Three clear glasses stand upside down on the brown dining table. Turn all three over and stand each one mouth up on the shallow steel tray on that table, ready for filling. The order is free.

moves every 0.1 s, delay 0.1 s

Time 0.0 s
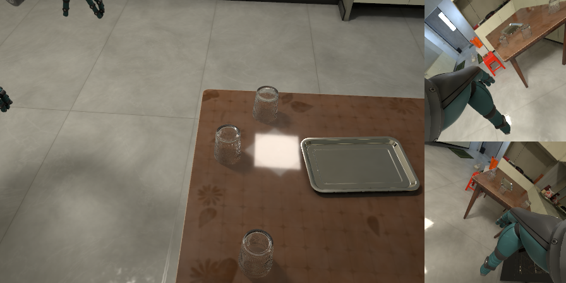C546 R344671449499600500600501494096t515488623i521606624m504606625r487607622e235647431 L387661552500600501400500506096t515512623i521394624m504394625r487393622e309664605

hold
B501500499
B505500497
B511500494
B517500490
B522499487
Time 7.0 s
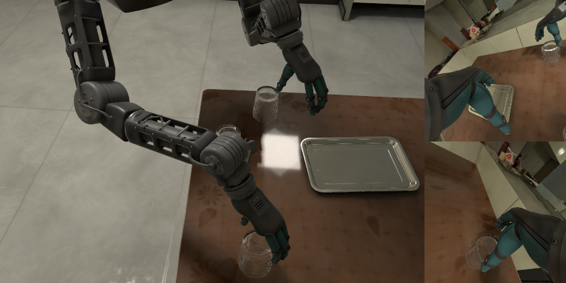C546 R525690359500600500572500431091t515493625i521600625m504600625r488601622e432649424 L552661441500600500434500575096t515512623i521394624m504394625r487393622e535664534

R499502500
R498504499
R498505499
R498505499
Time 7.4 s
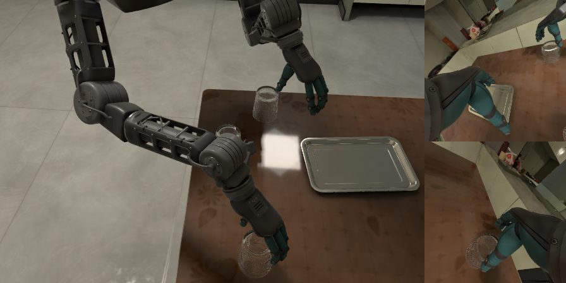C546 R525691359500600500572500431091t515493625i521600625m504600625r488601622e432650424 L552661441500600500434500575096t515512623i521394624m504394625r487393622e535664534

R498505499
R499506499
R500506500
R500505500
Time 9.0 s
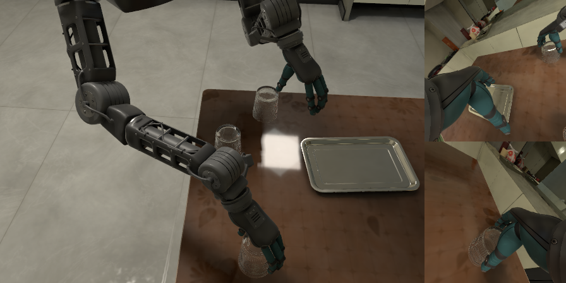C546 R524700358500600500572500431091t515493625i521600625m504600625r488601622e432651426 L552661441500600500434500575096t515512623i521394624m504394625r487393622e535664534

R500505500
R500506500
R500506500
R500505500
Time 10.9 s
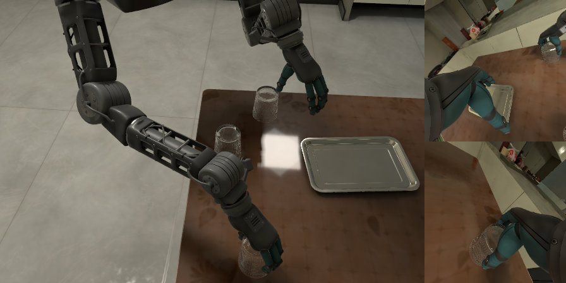C546 R524703358500600500572500431072t515497625i521584625m504584626r488584622e433651426 L552661441500600500434500575096t515511623i521395624m504395625r487394622e535664534

Rm500498500r500495500
R500501501t500510501i500494500m500497499
Rt501523501i500487499m500495498
Rt501531500i500483498m500491498
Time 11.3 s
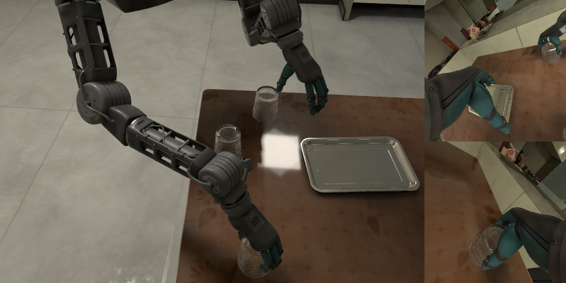C546 R524703358500600500572500431071t515497625i521584625m504583626r488579622e432651426 L552661441500600500434500575096t515511623i521395624m504395625r487394622e535664534

R500495500501500499500t501528500 L500500500499500501500
R500486499502500498500t501528499i499482498m500489498r500499500 L501500501497500504500e504501506
R500476500504500495500 L501501502495500507500e508501512
R499469502507501491500 L502502503492500510500e509502518
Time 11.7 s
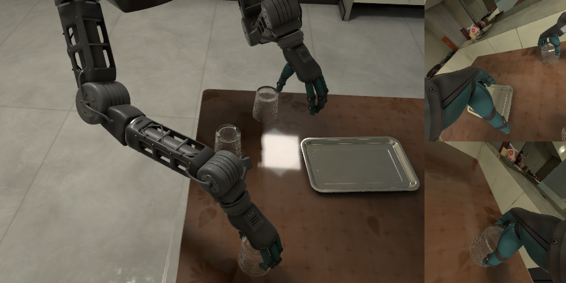C546 R524700358502600502572500431066t515501625i521582625m504583625r488578622e431651426 L552661441496600497434500575096t515511623i521395624m504395625r487394622e536664537

R498470508510501488500m501488498r500496499 L502503503490501513500e509503523
R499475516512501487500 L502504504489501514500e509503525
R501480523513501486500 L502504505489501514500e508503527
R501484527513501486500 L503503504488501515500e503504526
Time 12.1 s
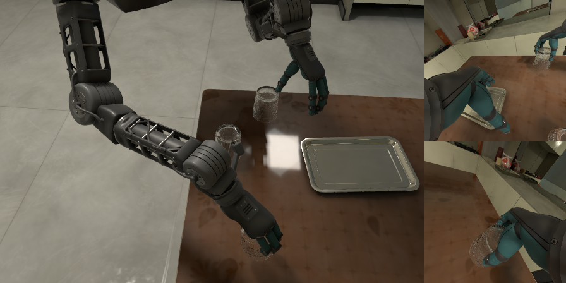C546 R524689363518597515571498430066t515501625i521581626m504582625r488577621e427652426 L552662442481597485434499576096t515511623i521395624m504395625r487394622e539665544

R500487529512501486500 L502503504488500515500e495506523
R500490530512501486500 L502504504489500514500e488507520
R501492531513502486500 L502505504489501514500
R502492531513502486500 L502505503488501515500
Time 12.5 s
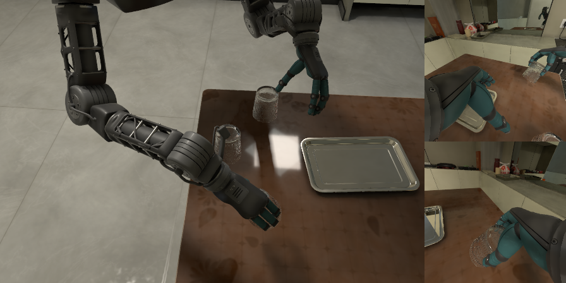C546 R525683376537587532569497428066t515501625i521581626m504582625r488576621e421659433 L552663443461586468435499576096t515511623i521395624m504395625r487394622e537667554

R502492531512501486500 L502504503488500515500
R501492531512501486500 L502504503489500514500
R501492531512501486500 L502505503489500514500
R501492531512501486500 L502505503488500514500e490503513
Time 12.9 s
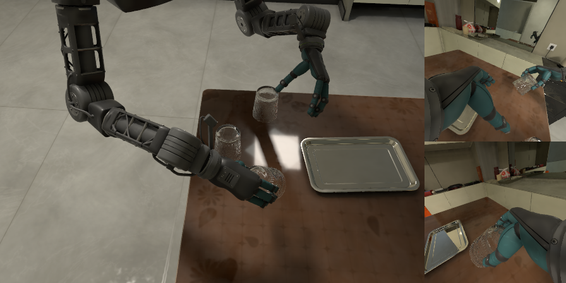C546 R526678392557568547566497425066t515501625i521581626m504582625r488576621e416666447 L552664444442567454437498577096t515511623i521395624m504395625r487394622e529670562

R502492531512501486500 L501505503488501514500e497500516
R502493531513501486500e489507524 L502505503489501515500e499499515
R503493531513501486500e485505520 L502505503489500515500e493501509
R502493531512501486500e483504518 L501506502489500514500
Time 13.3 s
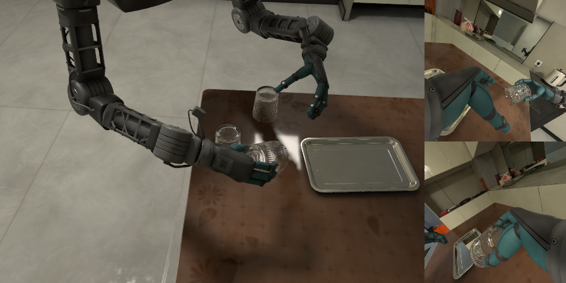C546 R527675404568548556564497423066t515501625i521581626m504582625r488576621e413669455 L553665445431547445438499578096t515511623i521395624m504395625r487394622e528670566

R502493532512501485500e485504520 L500506502489501514500e488503503
R503493532512501485500e486503519 L500505502488501515500e494501504
R503493531512501487500e487501516 L501505503489500514500e498500506
R503493528511500488500e489500514 L501505502490500512500e499499505
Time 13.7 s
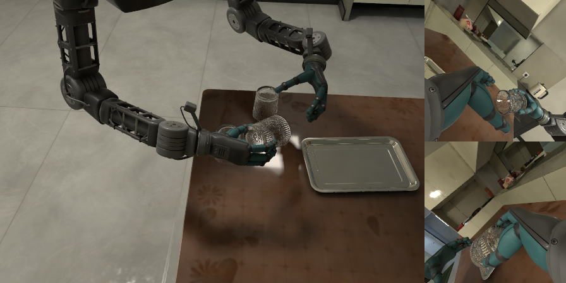C546 R529670420577518561562498422066t515501625i521581626m504582625r488576621e405671465 L552667446422517440439500579096t515511623i521395624m504395625r487394622e524671569

R502495522508500490500e493500512 L500504501492500510500e498500501
R501497515506501493500e495501509 L500502501495500507500
R501498509504501496500e497501505 L500501500497500504500
hold
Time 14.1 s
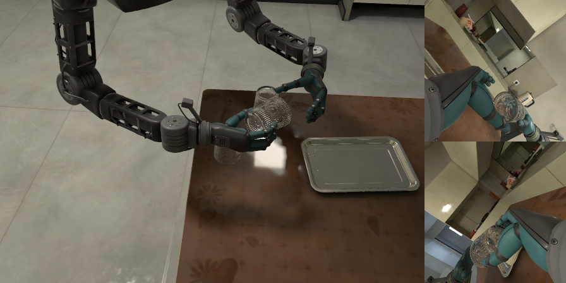C546 R529668429579501561561500421066t515501625i521581626m504582625r488576621e402671469 L553667447421501439439500579096t515511623i521395624m504395625r487394622e523671569

hold
hold
hold
hold
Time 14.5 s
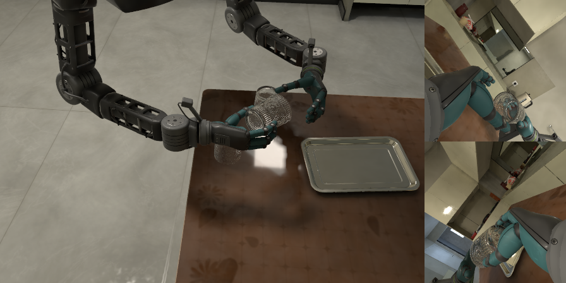C546 R529667429579500561561500421066t515501625i521581626m504582625r488576621e402671469 L553667447421500439439500579096t515511623i521395624m504395625r487394622e523671569

hold
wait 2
Rt501528499m501490498r500498500 L491501494499500501500e501499501
L481503487499500502500e501499501
L475503483499499502500e500500499
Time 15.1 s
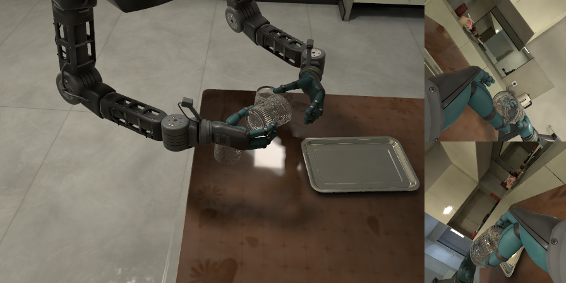C546 R530667429579500561561500421066t514501625i521581626m504582625r487576621e402671469 L550668445421499439439500579096t515511623i521395624m504395625r487394622e523671569

L475501482e503500499
L481499486e503500498
L488499490e500500497
L494499495
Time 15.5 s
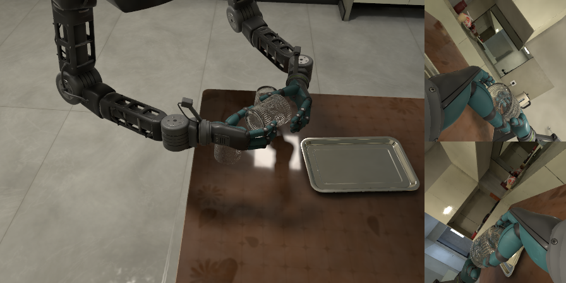C546 R529667429579500561561500421066t514501625i521581626m504582625r487576621e402671469 L541668438422498438438500578096t515511623i521395624m504395625r487394622e524671568

L498500498
hold
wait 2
Lt500490501i500509501m500505500r500505500
hold
